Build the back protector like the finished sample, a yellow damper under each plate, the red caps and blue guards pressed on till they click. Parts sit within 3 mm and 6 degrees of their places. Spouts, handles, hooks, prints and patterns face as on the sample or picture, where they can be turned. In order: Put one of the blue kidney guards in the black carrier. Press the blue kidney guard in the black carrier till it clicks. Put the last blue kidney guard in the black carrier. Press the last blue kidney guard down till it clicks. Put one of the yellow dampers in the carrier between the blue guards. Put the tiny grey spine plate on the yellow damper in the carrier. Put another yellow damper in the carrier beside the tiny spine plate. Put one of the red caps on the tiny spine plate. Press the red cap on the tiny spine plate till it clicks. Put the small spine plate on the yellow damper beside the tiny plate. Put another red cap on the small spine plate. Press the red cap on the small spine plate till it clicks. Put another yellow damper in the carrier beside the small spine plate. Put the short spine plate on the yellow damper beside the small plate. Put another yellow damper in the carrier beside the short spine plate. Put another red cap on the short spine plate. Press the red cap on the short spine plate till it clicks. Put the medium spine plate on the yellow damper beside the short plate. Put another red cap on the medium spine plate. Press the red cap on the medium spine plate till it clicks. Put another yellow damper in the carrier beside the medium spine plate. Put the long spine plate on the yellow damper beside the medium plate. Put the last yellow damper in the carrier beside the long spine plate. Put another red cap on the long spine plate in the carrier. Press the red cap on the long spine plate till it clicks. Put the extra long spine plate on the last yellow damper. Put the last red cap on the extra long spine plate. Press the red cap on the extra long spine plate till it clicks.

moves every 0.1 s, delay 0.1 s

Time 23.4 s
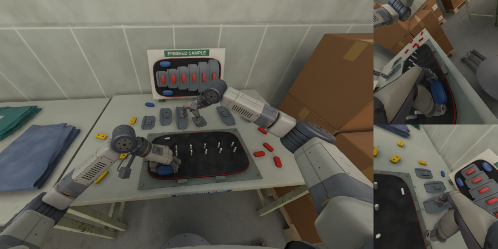C544 R505607371500600500427500568072t515503624i524590625m506590625r490540566l479539560e593576314 L478625312500600500400500491065t515493624i524413626m506413625r490458556l478459551e394611270 E496544

L500505500
hold
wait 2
L500500500t500492500i499504500m500503500
L500498500t499500500i500500501m500500501
L500496500t500502500i500498500m500498500
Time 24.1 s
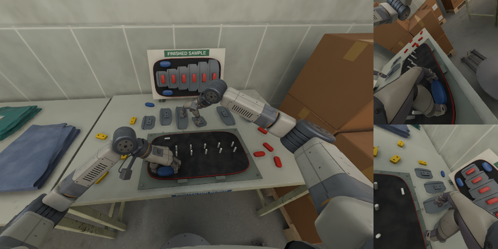C544 R505607371500600500427500568072t515503624i524590625m506590625r490540566l479539560e593576314 L478627312500600500400500491065t515493624i524413626m506413625r490458556l478459551e394612269 E496544

L500493500t500504500i500496500m500496500
L497489499t500507500i500493499m500493499r500501502l500501501
L493487499i500495500m500495500l500501504
L486490500t500503500r500501506l500501503
L479494499r500501504l501501505
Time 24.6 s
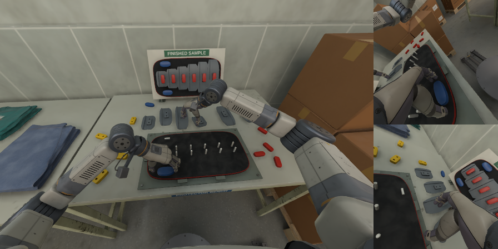C544 R505607371500600500427500568072t515503624i524590625m506590625r490540566l479539560e592576314 L477622312500600501400500491079t515500624i524406625m506406625r490459558l478460553e393610270 E496544

L476500498l501501504
L479504498r500500502l501501504
L487508499l500500502
L496510500r500500502
R500500500 L500512500r500500502l500500501
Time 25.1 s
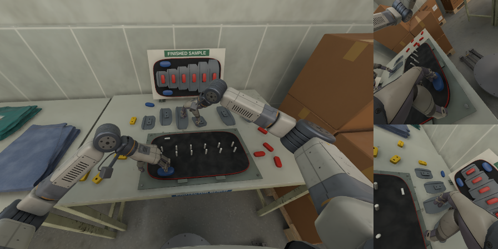C544 R505607371500600500427500568072t515503624i524590625m506590625r490540566l479539560e593576314 L467622311500600501400501491080t515501624i524406626m506405625r490460563l479461559e386607263 E496544

L500516500499500501500r500500502
L499521500
L499525500
Lm500499502
L499524500i499500500
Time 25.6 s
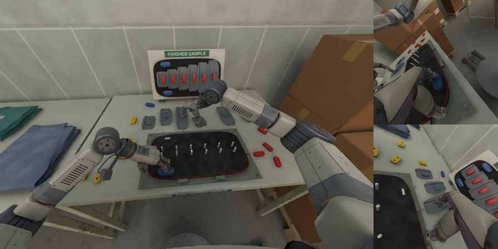C543 R505607372500600500427500568072t515503624i524590625m506590625r490540566l479539560e593576315 L467624312506600502401506491080t515501624i524406625m506406624r490460565l479461560e385608261 E496544

hold
Lm500498503
L500521500
L500511500i499499500
L500498500t500502500i499497500m500495503
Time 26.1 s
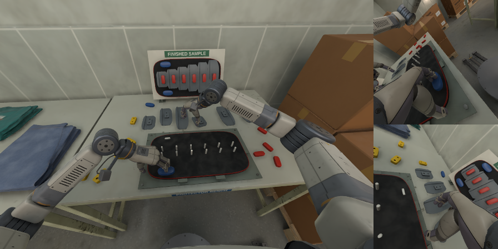C543 R505607372500600500427500568072t515503624i524590625m506590625r490540566l479539560e593576315 L467625312508600502401508491079t515501624i524406625m506407624r490460566l479461560e385608260 E496544

L500480500m500495503e507494521
L500464500m500494502
L500461499i501500500m500500499
L500469499m500502498
L500484500
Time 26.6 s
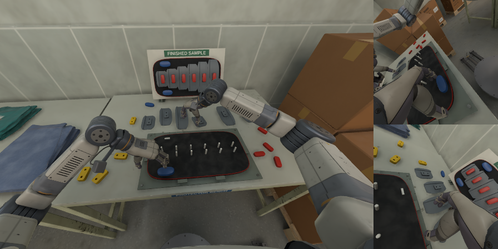C544 R505607371500600500427500568072t515503624i524590625m506590625r490540566l479539560e592576314 L466612311501600500400501491085t515503624i523403625m506401627r490460566l479461560e386604268 E496544

L500494501
hold
hold
hold
B500500495
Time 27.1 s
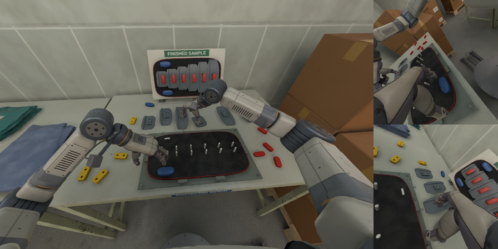C544 R505607371500600500427500568072t515503624i524590625m506590625r490540566l479539560e592576314 L466608311500600500400500491084t515503624i524404625m506403625r490460566l479461560e387602271 E496544

B500501486
B500502476
B500503467
B500504459
B499505450
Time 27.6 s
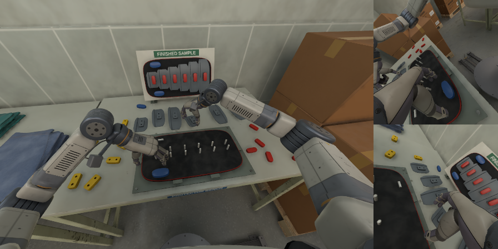C544 R505608371500600500427500568072t515503624i524590625m506590625r490540566l479539560e591576315 L466608311500600500400500491084t515503624i524404625m506403625r490460566l479461560e386602269 E496544

B499505443
B500506437
B499506431
B498506426
B498507423
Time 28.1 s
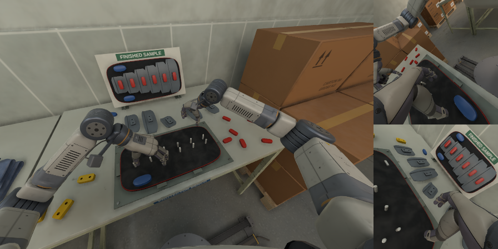C544 R505608371500600500427500568072t515503624i524590625m506590625r490540566l479539560e590576316 L467608311500600500400500491084t515503624i524404625m506403625r490460566l479461560e386602268 E496544

B497507421
B496507421
B497507421
B496507422
B495506424
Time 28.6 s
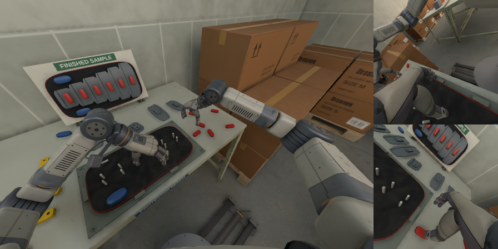C544 R505608371500600500427500568072t515503624i524590625m506590625r490540566l479539560e590576317 L466608311500600500400500491084t515503624i524404625m506403625r490460566l479461560e385602268 E496544

B496505428
B497504434
B496504439
B496504447
L500500499 B497503454
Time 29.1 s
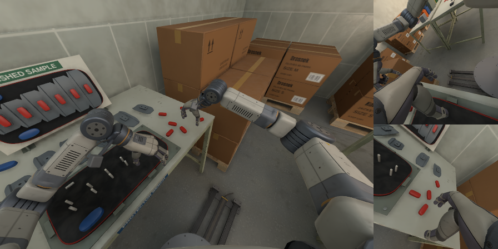C544 R505608371500600500427500568072t515503624i524590625m506590625r490540566l479539560e591576316 L466608311500600500400500491084t515503624i524404625m506403625r490460566l479461560e386602269 E496544

B497502463
B498501472
B499501482
B500500491
hold
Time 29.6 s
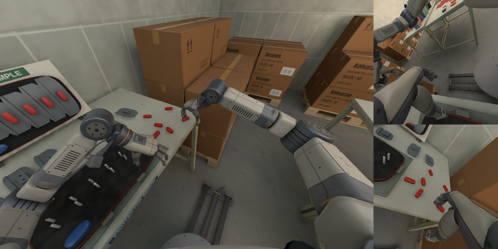C544 R505608371500600500427500568072t515503624i524590625m506590625r490540566l479539560e592576314 L466608311500600500400500491084t515503624i524404625m506403625r490460566l479461560e386602271 E496544

hold
L489500499500494500500
L476501497500487500500
L468501496500482500500
L467501496500481500500
